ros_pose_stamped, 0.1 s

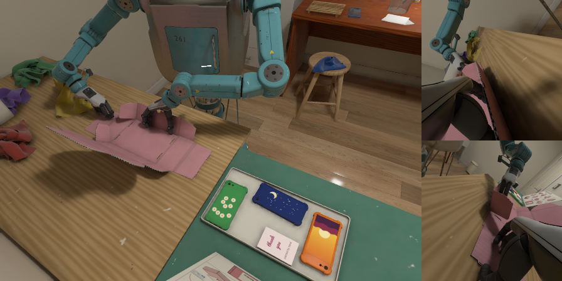R 355 -340 0, 4 7 -100, 37 92 8, 28, tips 16 16 108, 16 75 108, 6 43 74. L 396 -86 16, 31 -9 -95, 22 97 -3, 85, tips 12 4 124, 17 -95 125, 4 -95 125. Base. Camera 979 290 664, -63 -19 -75, -22 97 -6
right_pose: {position: {x: 0.3553, y: -0.3400, z: -0.0004}, orientation: {x: 0.191, y: 0.981, z: 0.039, w: 0.010}}
right_gripper: {position: 0.0277}
right_thumb: {thumb_x: 0.0164, thumb_y: 0.0163, thumb_z: 0.1075}
right_index: {index_x: 0.0163, index_y: 0.0747, index_z: 0.1077}
right_middle: {middle_x: 0.0065, middle_y: 0.0432, middle_z: 0.0740}
left_pose: {position: {x: 0.3959, y: -0.0857, z: 0.0159}, orientation: {x: 0.109, y: 0.981, z: -0.031, w: 0.160}}
left_gripper: {position: 0.0848}
left_thumb: {thumb_x: 0.0116, thumb_y: 0.0045, thumb_z: 0.1239}
left_index: {index_x: 0.0175, index_y: -0.0953, index_z: 0.1253}
left_middle: {middle_x: 0.0042, middle_y: -0.0953, middle_z: 0.1254}
base: {forward: 0.0000, left: 0.0000, turn_left: 0.000}

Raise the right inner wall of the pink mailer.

right_pose: {position: {x: 0.3569, y: -0.3355, z: -0.0023}, orientation: {x: 0.191, y: 0.981, z: 0.043, w: 0.008}}
right_gripper: {position: 0.0130}
right_thumb: {thumb_x: 0.0165, thumb_y: 0.0211, thumb_z: 0.1056}
right_index: {index_x: 0.0169, index_y: 0.0746, index_z: 0.1071}
right_middle: {middle_x: 0.0065, middle_y: 0.0432, middle_z: 0.0742}
left_pose: {position: {x: 0.3974, y: -0.0825, z: -0.0025}, orientation: {x: 0.110, y: 0.982, z: -0.015, w: 0.154}}
left_gripper: {position: 0.0826}
left_thumb: {thumb_x: 0.0146, thumb_y: 0.0015, thumb_z: 0.1249}
left_index: {index_x: 0.0215, index_y: -0.0953, index_z: 0.1263}
left_middle: {middle_x: 0.0042, middle_y: -0.0964, middle_z: 0.1255}
base: {forward: 0.0000, left: 0.0003, turn_left: 0.001}
